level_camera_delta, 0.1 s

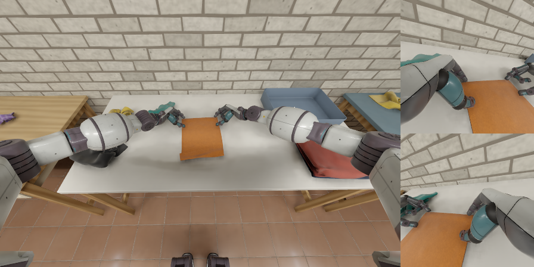R 109 664 634, -72 69 -7, -9 1 100, 33, tips 21 21 153, 22 95 155, 8 54 93. L -112 663 620, 72 69 5, 8 0 -100, 34, tips 22 -21 153, 21 -95 155, 9 -54 93. Base. Head 0 52. Camera 1483, 0 79 62, 100 0 0

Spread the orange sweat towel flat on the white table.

R497504500500500500501t500500500i499500500m501500500 L501503500500500500501t499500500i500500500m499500500 B500500500 E500500
